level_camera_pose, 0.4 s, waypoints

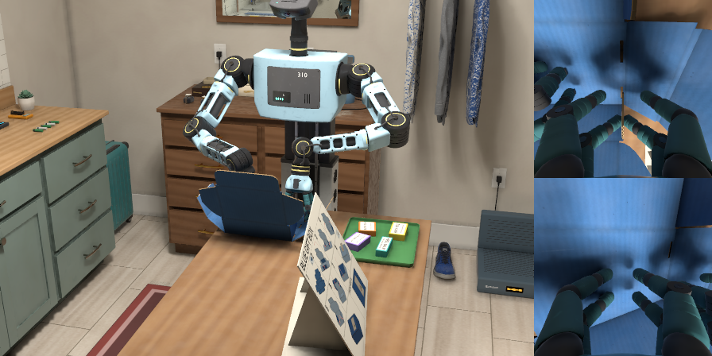R -12 957 2097, 39 91 -13, 87 -41 -29, 25, tips 19 -21 131, 19 21 131, -19 21 131, -19 -20 131. L 84 919 2047, -9 95 -28, 95 0 -31, 44, tips 18 30 131, 19 -30 131, -19 -7 127, -19 7 127. Base. Camera 1842, 0 36 93, 100 1 0
R497739774539591487587459471025t500500500i500500500m500500500r500500500 L521730762491595472595500469044t500500500i500500500m500500500r500500500 B500500500

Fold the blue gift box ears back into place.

R496736775535593489588464471037t500489502i500501500r500488503 L522735766489594466595500469044m500516490r500484490
